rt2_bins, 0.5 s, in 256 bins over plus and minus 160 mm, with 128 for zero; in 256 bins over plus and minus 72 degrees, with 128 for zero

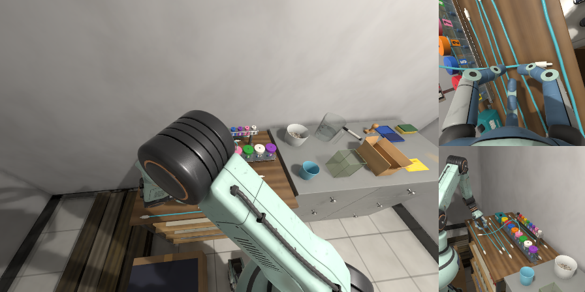R 351 268 877, 34 -48 -81, -41 70 -59, 22, tips 0 -20 146, 17 10 145, -16 10 146. Base. Head -6 50. Camera 47 202 1552, 64 -7 -77, -11 -99 0

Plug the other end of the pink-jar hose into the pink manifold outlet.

0 131 132 133 130 126 62 207 128 128 128 128 128 128 128 128 128 128 128 128 128 128
